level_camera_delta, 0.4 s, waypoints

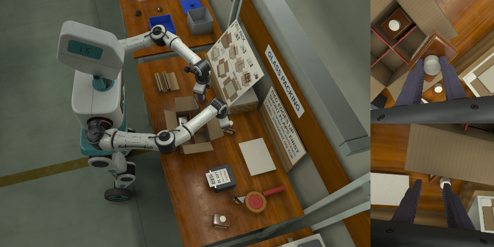R 282 1431 774, 28 95 14, -25 -7 97, 39. L 154 1363 898, 9 100 3, 36 -6 93, 29. Base. Camera 2454, 4 88 47, 100 -5 0

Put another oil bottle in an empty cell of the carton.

R502500500500499498500 L490545456493524502471 B500500500
